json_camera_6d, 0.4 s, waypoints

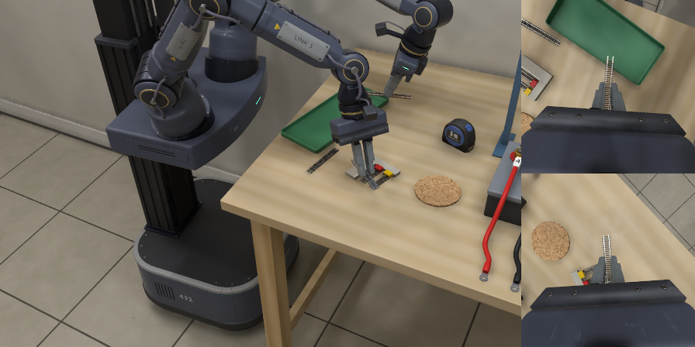R 225 -10 1315, 20 92 33, -94 28 -19, 10. L 313 -204 1496, -28 65 70, 29 -64 71, 10. Camera 1714, -8 -76 -65
{"right": {"position": [0.225, -0.010, 1.315], "rotation": [0.271, 0.269, -0.924, -0.941, 0.278, -0.194], "gripper": 0.010}, "left": {"position": [0.313, -0.204, 1.496], "rotation": [-0.915, -0.403, 0.012, 0.292, -0.642, 0.709], "gripper": 0.010}}

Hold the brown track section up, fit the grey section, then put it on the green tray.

{"right": {"position": [0.224, -0.027, 1.320], "rotation": [-0.303, 0.312, -0.900, -0.953, -0.123, 0.278], "gripper": 0.000}, "left": {"position": [0.311, -0.200, 1.492], "rotation": [-0.901, -0.027, -0.434, -0.334, -0.595, 0.731], "gripper": 0.000}}
